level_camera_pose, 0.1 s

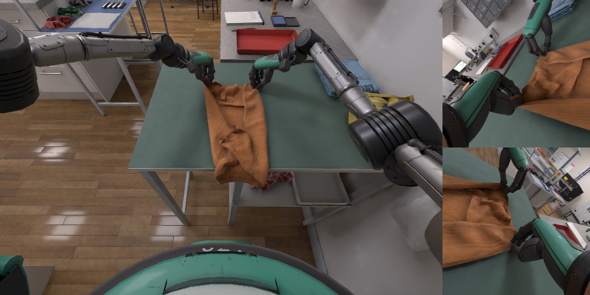R 139 430 573, -7 100 5, -80 -9 59, 0, tips 16 44 122, 21 58 125, 5 60 124, -12 54 122, -28 56 109. L -51 410 580, 16 97 16, -68 23 -70, 0, tips 15 -43 122, 21 -54 125, 4 -53 123, -13 -50 122, -28 -52 109. Base. Head 0 52. Camera 1349, 0 83 56, 100 0 0
R535607393493600505420491559000t500500500i500500500m500500500r500500500l500500500 L487603395516597516432523430000t500500500i500500500m500500500r500500500l500500500 B500500500 E500500

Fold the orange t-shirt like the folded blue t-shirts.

R535608393t501513494i499490496m500496498r500501499 Lt504477488i499516493m501504498
